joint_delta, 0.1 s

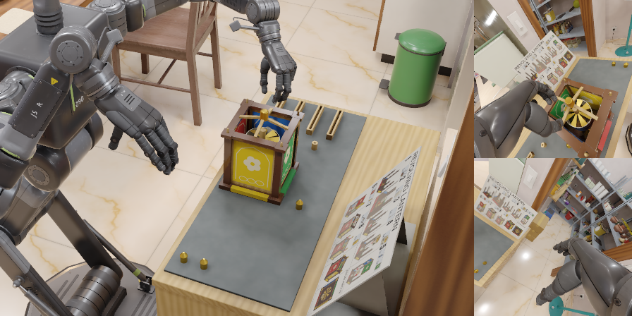R joints 107 60 -50 95 81 -113 30, 415 -360 1366, 0 0 -100, 100 0 0, 96, tips 15 -12 123, 21 106 124, 4 106 125, -13 107 122, -28 104 102. L joints 91 70 -83 105 101 -56 1, 470 262 1116, -4 -17 -98, -82 57 -7, 40, tips 15 -20 124, 24 -74 125, 6 -75 125, -10 -41 66, -22 -39 59. Torso joints 375. Base. Camera 867 -1164 2119, -25 73 -64, 94 35 3

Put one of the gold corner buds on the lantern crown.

L485531499497495522564500t500500500i500501500m500500500r500500500l500501500 B500500500
